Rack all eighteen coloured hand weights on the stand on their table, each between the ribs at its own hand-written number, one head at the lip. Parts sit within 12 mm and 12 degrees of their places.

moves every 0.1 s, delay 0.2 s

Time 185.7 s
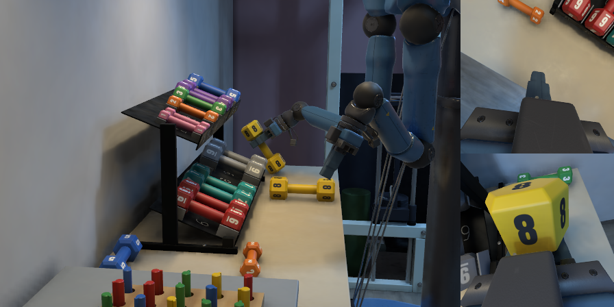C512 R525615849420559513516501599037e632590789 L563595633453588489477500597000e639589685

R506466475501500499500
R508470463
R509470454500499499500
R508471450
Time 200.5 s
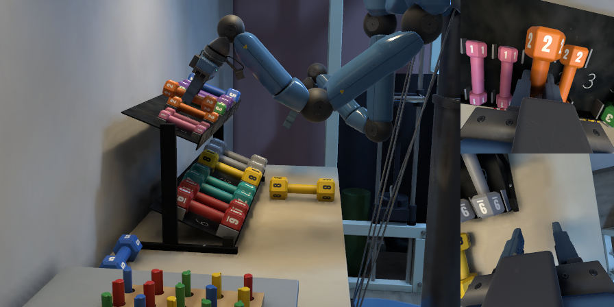C512 R557595834453588509517499599049e635589787 L472551679447585508515500599023e563554677

L498513500500500501500
L498517500
L499516500
L500512501
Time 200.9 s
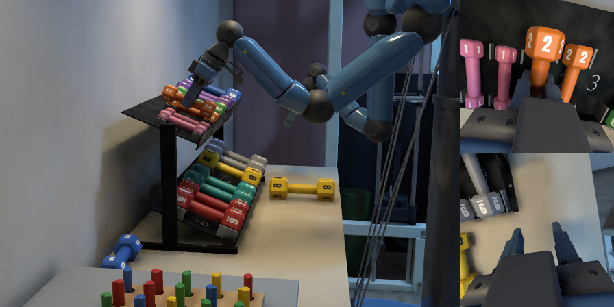C512 R557595834453588509517499599049e635589787 L471556679447584508515500599023e565556678

L500508501
L500505501
hold
hold
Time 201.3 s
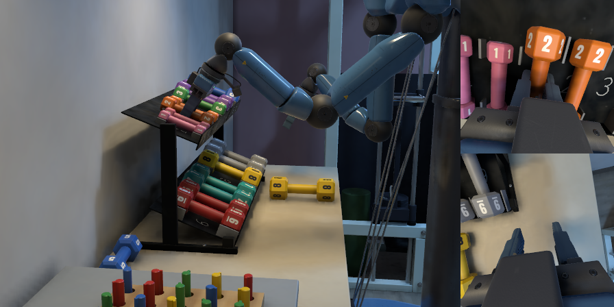C512 R557595834453588509517499599049e635589787 L470564679447584508515500599023e567559678

R501499500 L501498500
hold
L500500500500500500517
hold
hold
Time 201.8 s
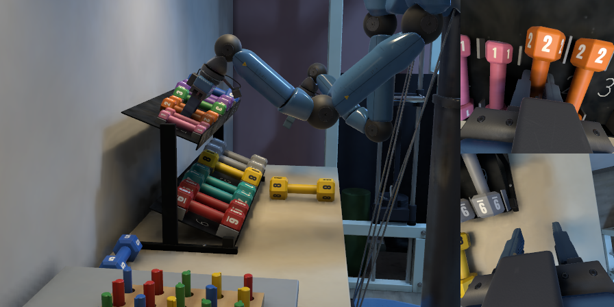C512 R557595834453588509517499599049e635589787 L470564679447584508515500599023e568559678

hold
hold
hold
hold
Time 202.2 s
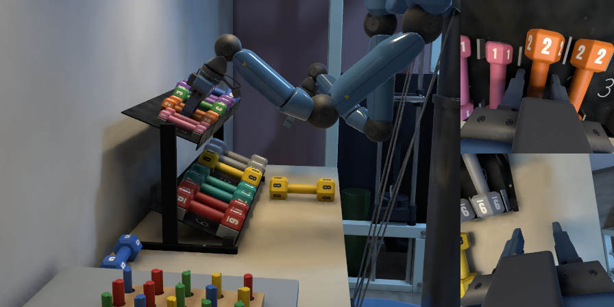C512 R557595834453588509517499599049e635589787 L470564679447584508515500599040e567559678

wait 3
L501501500
hold
L500500500
hold
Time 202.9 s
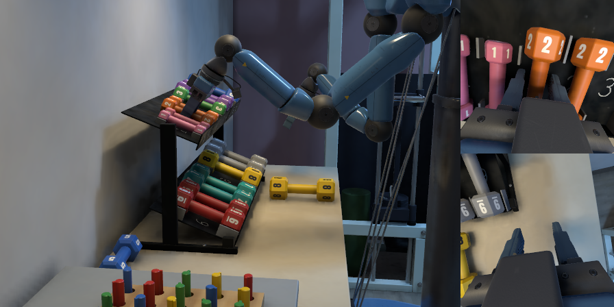C512 R557595834453588509517499599049e635589787 L470565679447584508515500599040e568559678

hold
L504493499
L509486499
L513479498
L517476496500499500507
L522479491501497501500
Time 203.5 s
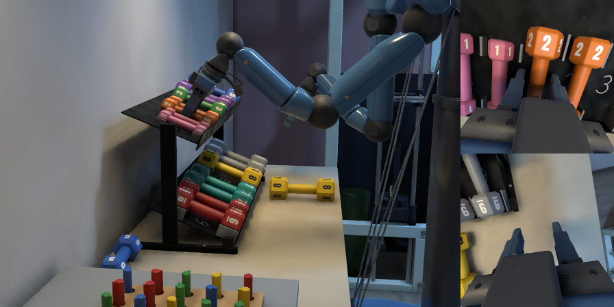C512 R557595834453588509517499599049e635589787 L472562679447584508515500599040e568559678

L527487484501494502500
L532498474502490502500
L537507467503486503500
L539512465503484503500
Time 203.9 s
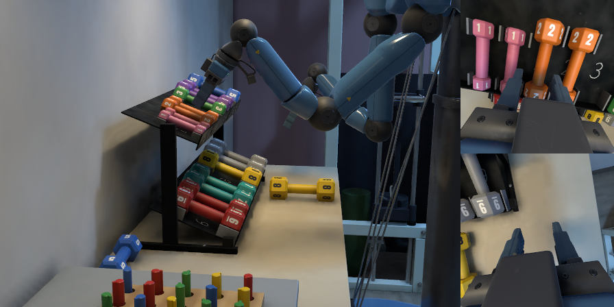C512 R557595834453588509517499599049e635589787 L481553675445583506510500600047e570561676

L539516465502484502500
L539518465502484501500
L539519465503484500500
L539520466503484500500
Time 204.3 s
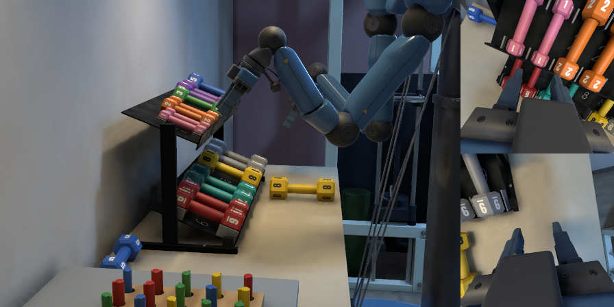C512 R557595834453588509517499599049e635589787 L498558660441581496487496599047e583572671

L539521466503484500500
L539521466503484499500
L540520467503484498500
L541520469504484498500
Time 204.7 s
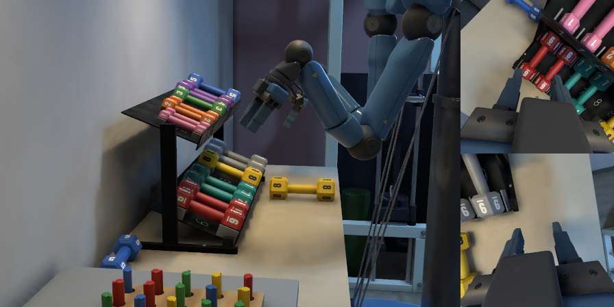C512 R557595834453588509517499599049e635589787 L515567644443581486464491593047e598580669

L540521470504484498500
R500500500 L541521469505484498500
L542519469505484498500
L543519470506484498500
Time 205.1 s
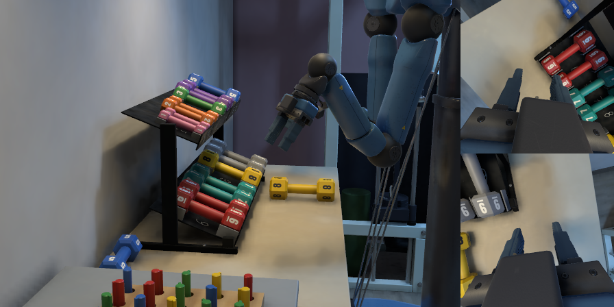C512 R557595834453588509517499599049e635589787 L533576630449583477442487580047e612585669

L543519471506484498500
L542518471507484498500
L543517471507483498500
L543517471507483499500
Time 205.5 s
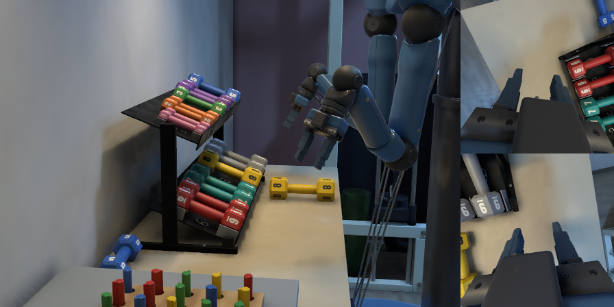C512 R557595834453588509517499599049e635589787 L552584617457586474424481562047e622588670

L543517471507484499500
L544516471508484499500
L544515472508483500500
L543514471507483501500
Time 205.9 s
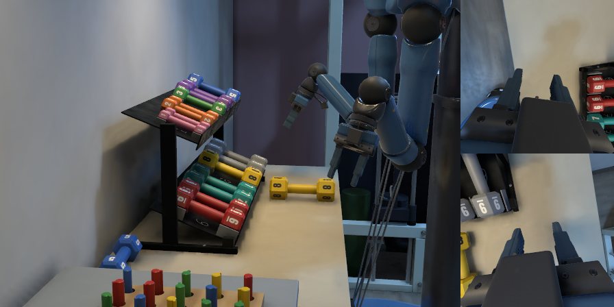C512 R557595834453588509517499599049e635589787 L572592604465590474411477539047e628588671

L543514471507484501500
L542513472507484501500
L539511475507485502500
L530509481505488502500
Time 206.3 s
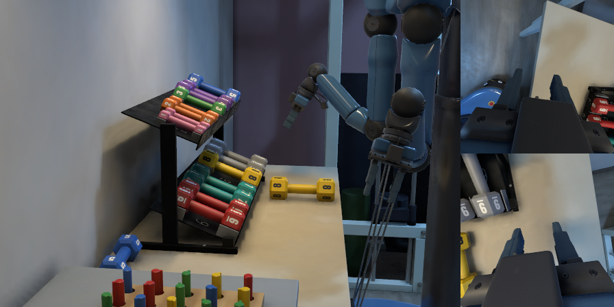C512 R557595834453588509517499599049e635589787 L591599591470593477405472512047e631588668

L520505487503492501500
L510502494
hold
L500500500
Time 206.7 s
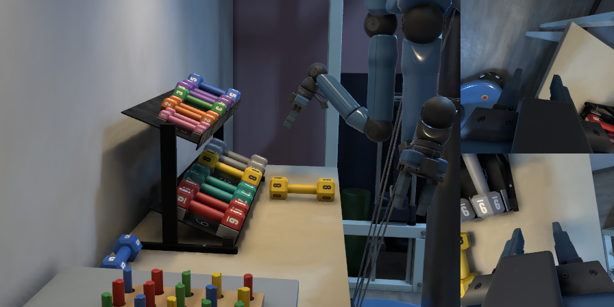C512 R557595834453588509517499599049e635589787 L605603582471593480405469492047e632587663

L500500500500499500500
hold
hold
hold
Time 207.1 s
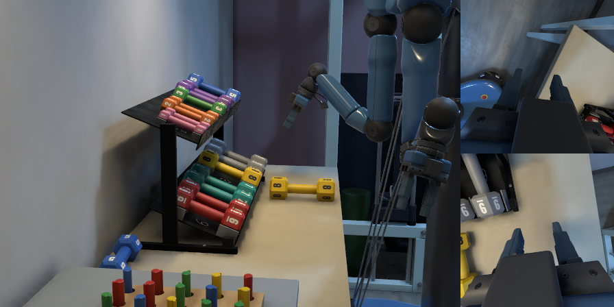C512 R557595834453588509517499599049e635589787 L606603582471594480405469491047e633587663

B499503496
B497507488
L500500499 B495513479
B493518471
B491523463
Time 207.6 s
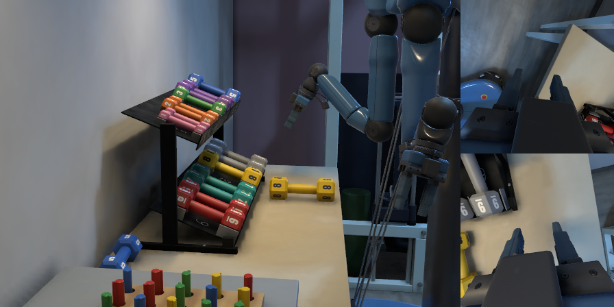C512 R559595835453588509518499598049e636589786 L603603582471594480405469492047e632587662

B490528456
B489532449
B487535443
B486538438
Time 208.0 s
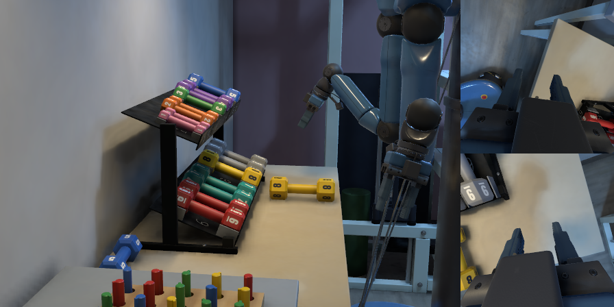C512 R575595834455588515529499596049e646589778 L591603578469594483405469503047e628587655

B486542434
B486544430
B485545427
B484546426
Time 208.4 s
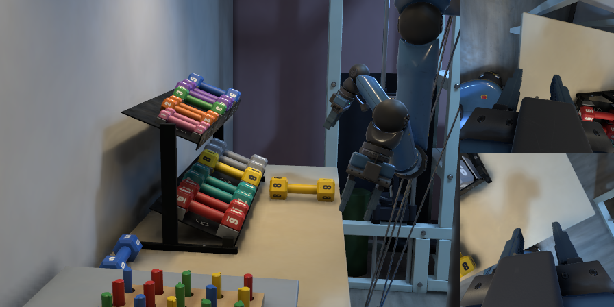C512 R601595831458588523547499588049e659589761 L568603576466594489407469521047e619587644

B484547425
B485547425
B485546427
B485544429
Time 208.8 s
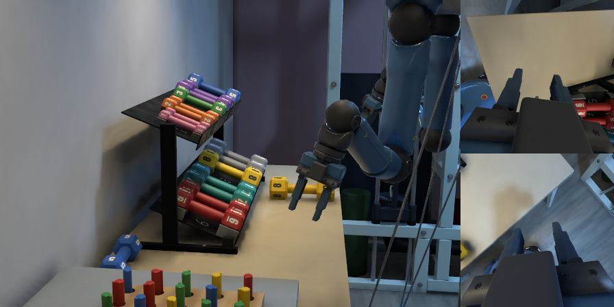C512 R630595819464588532566499575049e672589739 L540603579465594497414469541047e605587634

B486541433
B487539437
B487536442
B488532447
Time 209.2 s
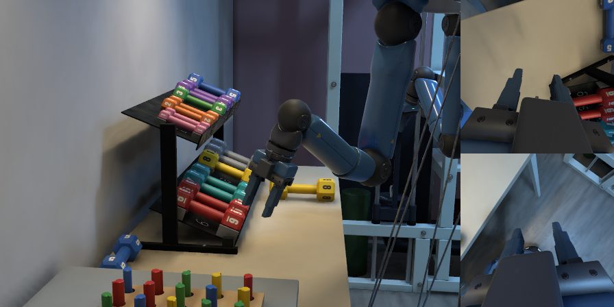C512 R655595802472588539581499559049e678589715 L514603587465594505426469559047e590587627

B490528454
B491524462
B493519469
B495514477
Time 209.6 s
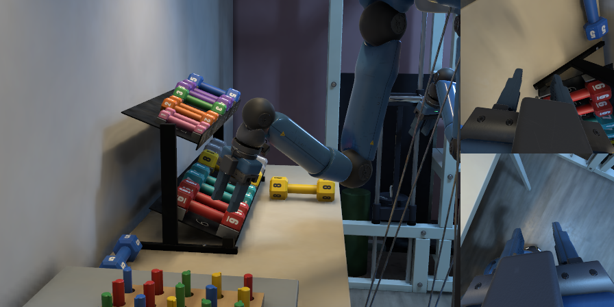C512 R672595786479588543589499545049e680589696 L497603598467594511436469571047e578587624

B497509486
B498503494
hold
hold
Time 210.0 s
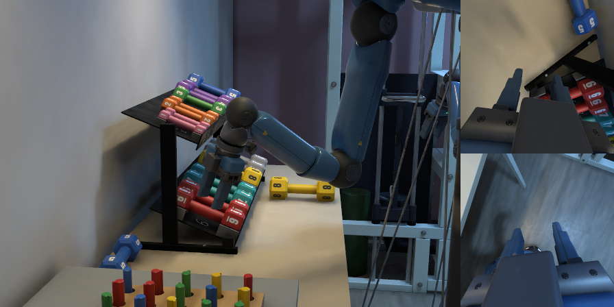C512 R678595779482588545592499538049e679589688 L490603603468594513442469575047e573587624

hold
hold
hold
L493503499501497500500
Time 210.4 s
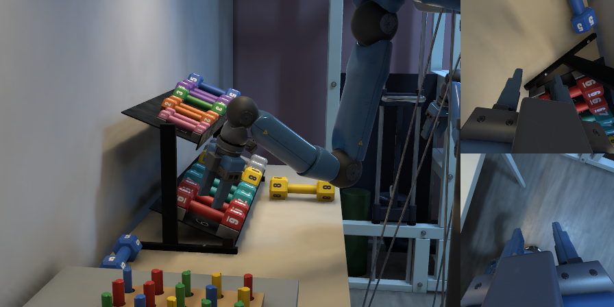C512 R679595779482588544592499538049e679589688 L490603604467594513442469575047e573587624

L486506499502493500500
L477509498503489500500
L469512496504486499500
L464514496504484500500
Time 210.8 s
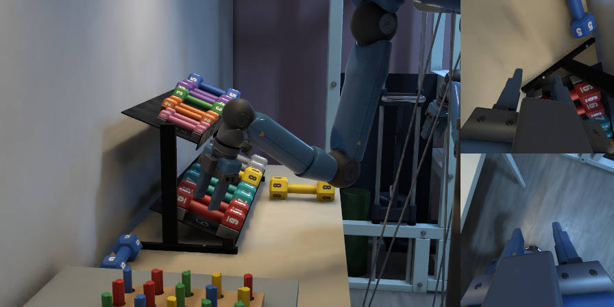C512 R678595779483588544592499538049e679589688 L487604604467593513438468572047e571587623

L463515496505482501500
L463515496505482501500
L463514496505482501500
L463514496504482502500
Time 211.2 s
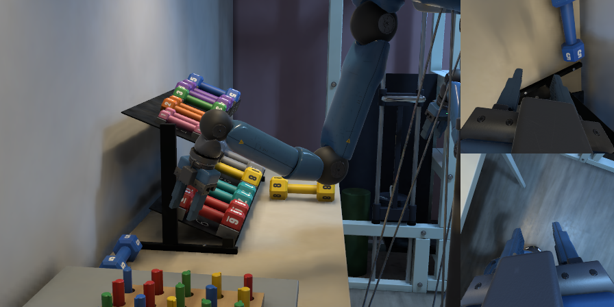C512 R678595779483588544592499538049e679589688 L472611602464593511423464552047e563585621

L463514495504482502500
L464514495504483502500
L467513496504484502500
L475510497503488502500
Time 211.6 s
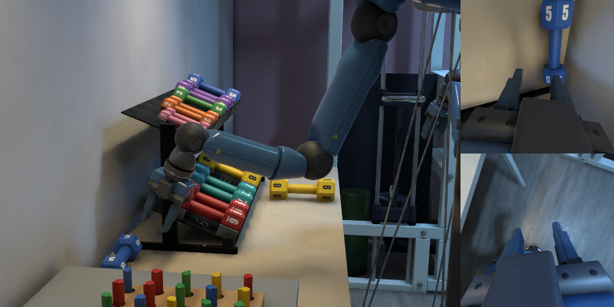C512 R678595779483588544592499538049e679589688 L455617600461592507412460527047e553580619

L483506498502492502500
L492502499
L498500499500498501500
hold
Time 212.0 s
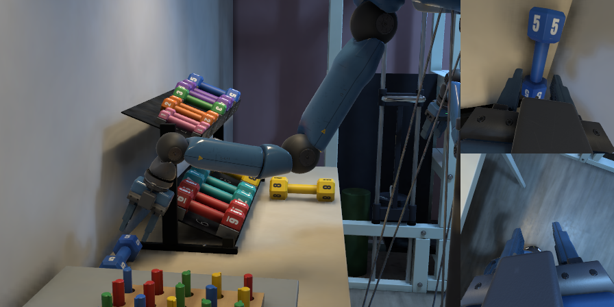C512 R678595779483588544592499538049e679589688 L444622599457590504410457508047e545576618

hold
L497506501
L493514502500501500500
L489523503
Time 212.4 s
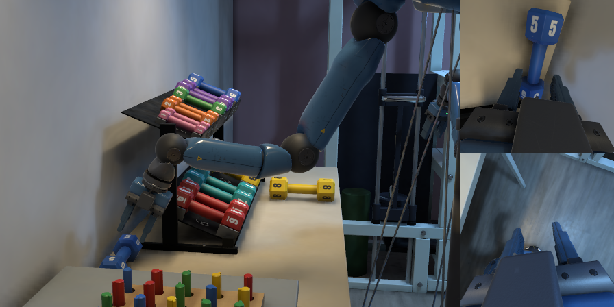C512 R678595779483588544592499538049e679589688 L443622598457590503410456507047e545576618

L486528503
L487528502
L488524501
L491518500
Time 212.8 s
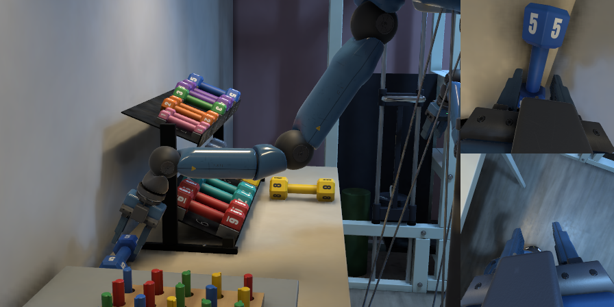C512 R678595779483588544592499538049e679589688 L438632600457590504410457507047e541574618

L494512500
L497506500
L499502500
hold
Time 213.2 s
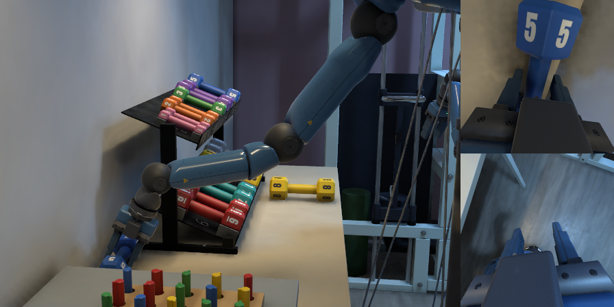C512 R678595779483588544592499538049e679589688 L434641600457590504410457507047e535569617

L500499500500500500460
L500499500500500500460
L500500500500500500460
hold
L500499500500500500462
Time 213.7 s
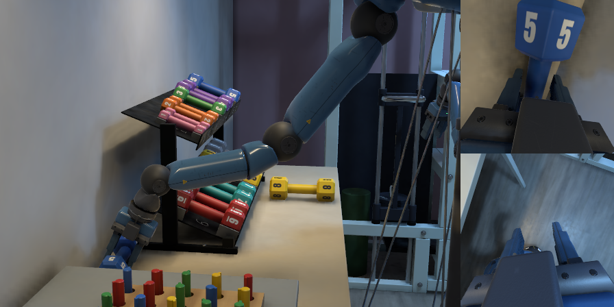C512 R678595779483588544592499538049e679589688 L434641600457590504410457507045e534569617

hold
hold
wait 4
L500493500
L500488500
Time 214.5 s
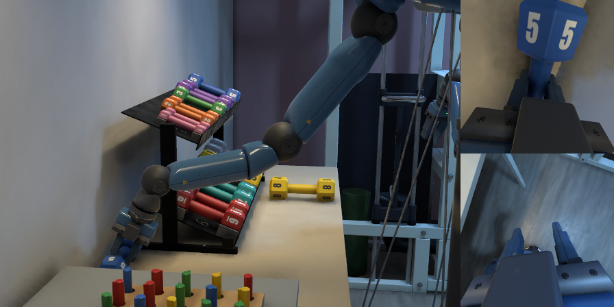C512 R678595779483588544592499538049e679589688 L434641600457590504410457507029e535569617

L499482500
L499474500
L499464500
L503452499499500502500
